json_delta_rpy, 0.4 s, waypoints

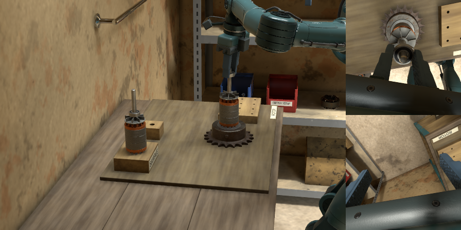R 289 -202 1194, 0 0 -100, 0 100 0, 110. L 415 251 1050, 11 -1 -99, -15 -99 -1, 30. Base. Camera -180 1789 1579, 42 -82 -38, -89 -45 -2

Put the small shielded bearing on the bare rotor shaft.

{"right": {"position": {"x": 0.4, "y": 0.3, "z": -0.1}}, "left": {"position": {"x": 0.1, "y": -0.1, "z": -47.8}, "grip": 0.00}, "base": {"forward": 0.1, "left": 0.0, "turn_left": 0.0}}
